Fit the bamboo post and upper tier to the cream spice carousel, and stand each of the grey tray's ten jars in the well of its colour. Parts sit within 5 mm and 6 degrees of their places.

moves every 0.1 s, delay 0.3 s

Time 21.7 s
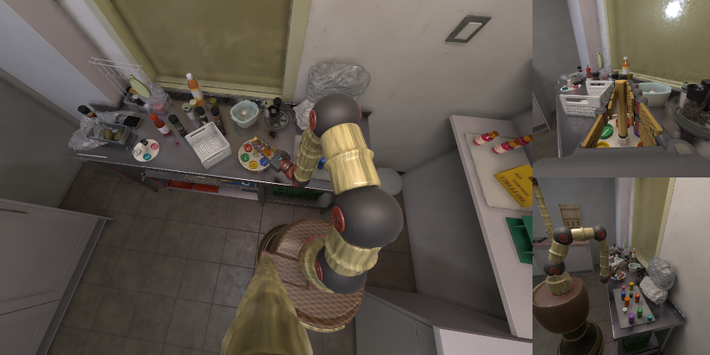C569 R486687371427500568568500573021e538583321

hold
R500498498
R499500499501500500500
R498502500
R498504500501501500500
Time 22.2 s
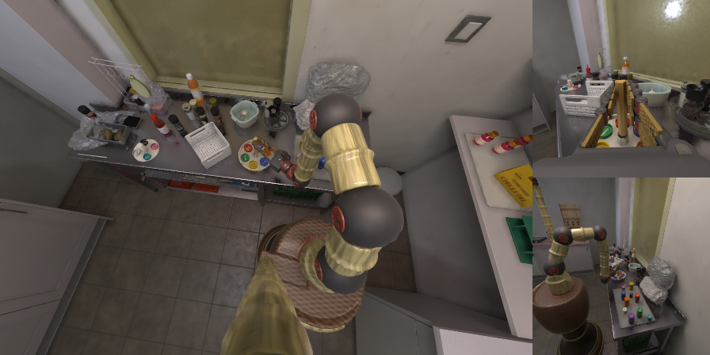C569 R486687372427500568568500573021e538583321

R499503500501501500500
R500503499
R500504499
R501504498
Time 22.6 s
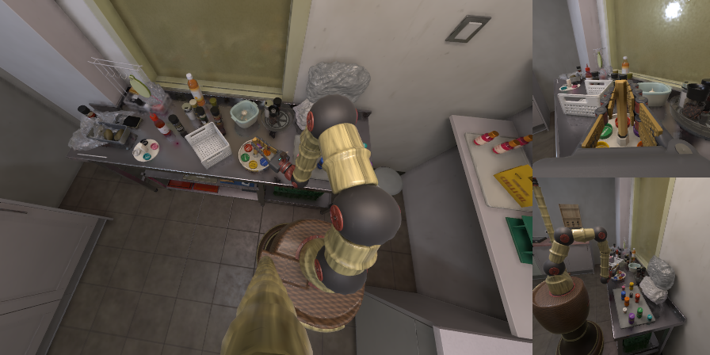C569 R485689372427499568568499573021e537584322

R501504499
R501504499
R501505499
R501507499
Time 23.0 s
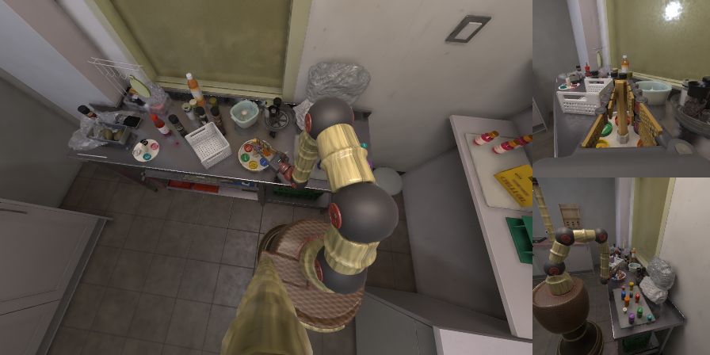C569 R485691372427499568568499573021e536587323

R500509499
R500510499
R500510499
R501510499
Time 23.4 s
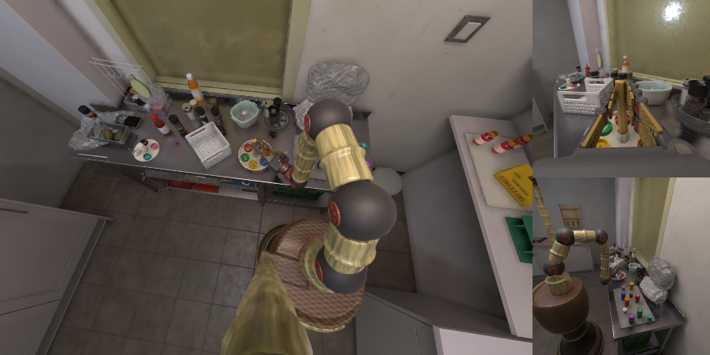C569 R485692373427498568568499573021e536589325

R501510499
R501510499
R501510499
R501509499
